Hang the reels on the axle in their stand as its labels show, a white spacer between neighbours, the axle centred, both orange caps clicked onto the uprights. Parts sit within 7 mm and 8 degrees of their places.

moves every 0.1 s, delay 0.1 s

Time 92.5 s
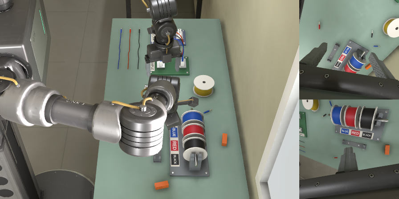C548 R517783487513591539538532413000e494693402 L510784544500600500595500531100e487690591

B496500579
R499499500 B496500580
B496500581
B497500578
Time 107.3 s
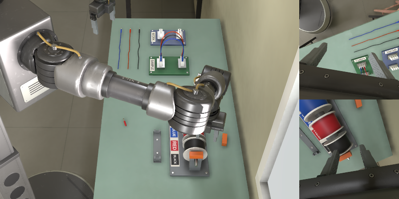C548 R550804481505600503595496469056e524708428 L453784610500600500556500583100e402691634

R519491523503520497500
R518491522502520497500e507497521
R518494522502520497500e507497523
R518496521502520497500
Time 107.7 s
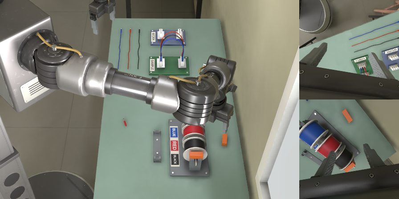C548 R557801490510599504582494443066e527708436 L452784610500600500557500582100e402691634

R517499519503520497500
R515501517503521497500
R513504515502520497500
R512506514502520497500
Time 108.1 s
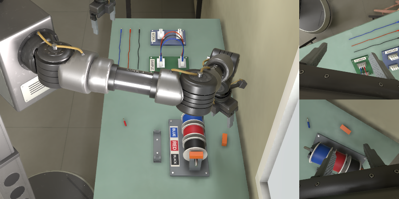C548 R564801498515599504562494421066e529708444 L453784610500600500556500583100e402691634

R510509511502520497500
R509512510503521497500
R508516508503520497500
R506519506502520497500
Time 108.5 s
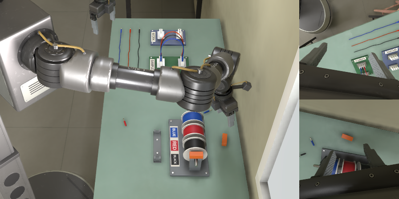C548 R568805502519598502537495407066e530712450 L453784610500600500557500582100e402690634

R505521504502520497500
R503523503502520497500
R502526501503520497500
R501528501503520497500
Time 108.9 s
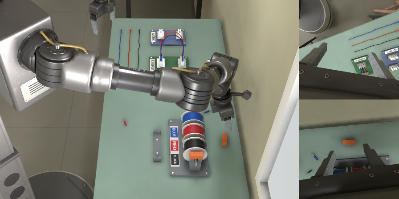C548 R570814504523597499509497400066e529718456 L453784610500600500557500582100e402690634

R501524499502517497500
R500519500501513498500
R500510499501507499500
hold
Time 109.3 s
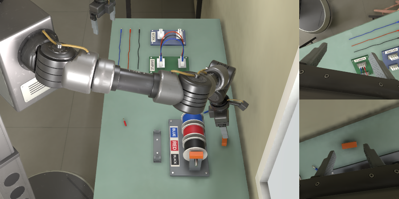C548 R570823504526597496487500401066e528725459 L453784610500600500557500583100e402691634

hold
hold
R500500500
R500502500
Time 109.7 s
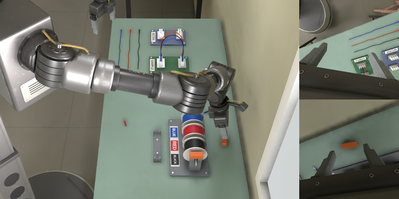C548 R570823504526597497486500401066e528725459 L452784610500600500557500583100e402691634

R500513501
R501524501499501500500
R501532500
R501533500
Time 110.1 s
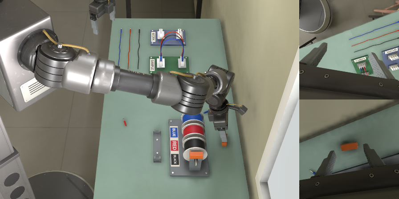C548 R571830504526597496486500401066e527728462 L452784610500600500557500583100e402691634

R501527500
R500518501
R499509500
hold
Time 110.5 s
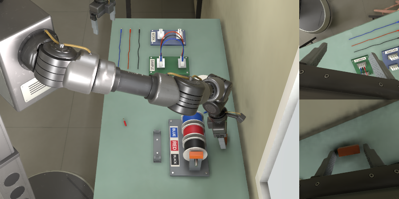C548 R571840504526597496486499401066e525735467 L453784610500600500557500582100e402691634

hold
R500500500500500500460
R500500500500500500460
R500500500500500500460
R500500500500500500460
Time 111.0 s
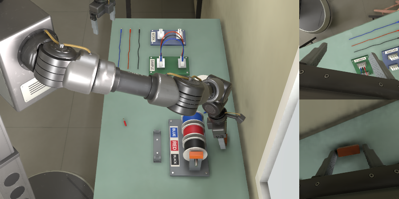C548 R571840504526597496486500401057e524736467 L453784610500600500557500583100e402691634

R500500500500500500490
R500500500500500500490
R500500500500500500490
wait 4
R500486500500501500500
R499472500500503500500
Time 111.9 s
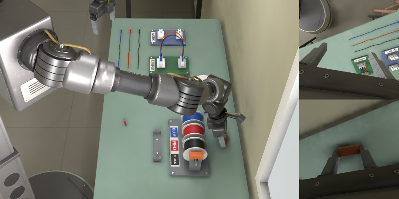C548 R571840504526597496486500401047e524736467 L452784610500600500557500583100e402691634

R499463499500509499500e509477491
R498465499500516500500
R498465499500519500500
R498465500500520500500
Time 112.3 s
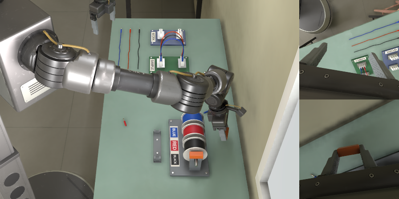C548 R571830504526596494478500403047e527728463 L453784610500600500557500582100e402691634

R497467500500520500500
R496469501500520500500
R494472503500520500500e503485510
R491475505499520501500e502483513
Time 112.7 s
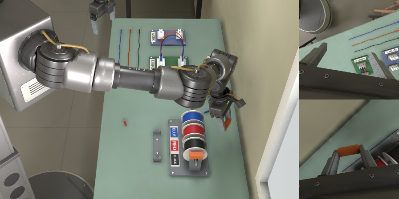C548 R570816504524596488452501412047e529723464 L453784610500600500557500583100e402691634

R487480508499520501500e502483517
R484484510500520500500e502486517
R482488512500520500500e501489519
R479492514500520500500e500491521
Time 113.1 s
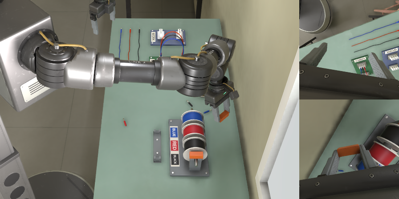C548 R565806507518596481427500432047e530716470 L452784610500600500556500583100e402691634

R476497517500520500500e498492522
R474499519500520500500e498491526
R472501521500520500500e497492527
R472502521500519500500e496493526
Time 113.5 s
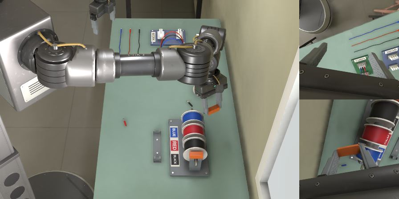C548 R557804512513596477412501452047e529713478 L453784610500600500557500583100e402690634

R473503520500520500500e495496525
R474506518500520500500e494498523
R479512514500519500500e494502520
R485516511501518500500e495505516
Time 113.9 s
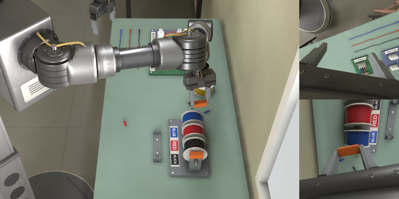C548 R546805520507596474403501477047e527711488 L452784610500600500556500583100e402691634

R492520505501514501500e496507513
R497520502500509501500e495506511
R500513500
R500505500
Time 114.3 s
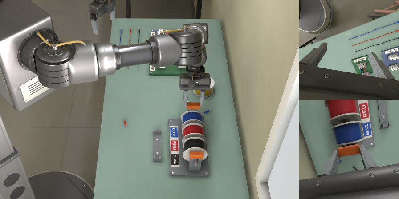C548 R541812524500596474400500500047e525713494 L452784610500600500557500582100e402691634

hold
hold
hold
R500503499501500499500
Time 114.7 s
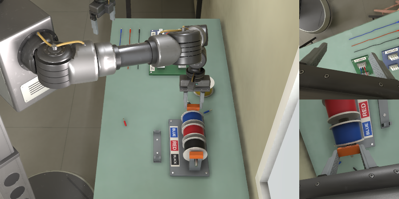C548 R541814524500596473400500501047e525714495 L452784610500600500557500582100e402691634

R500507498
R500510498501500500500
R500509499
R500509500
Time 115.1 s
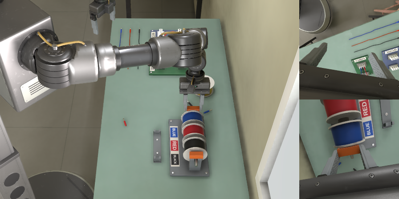C548 R541816523500597475400501501047e525715494 L452784610500600500557500583100e402691634

R500509500
R500506500
hold
hold
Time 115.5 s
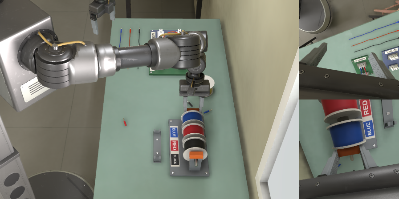C548 R541819523500597475400500501047e524717495 L452784610500600500557500583100e402691634

R500501500500500500512
hold
hold
hold
R500498500
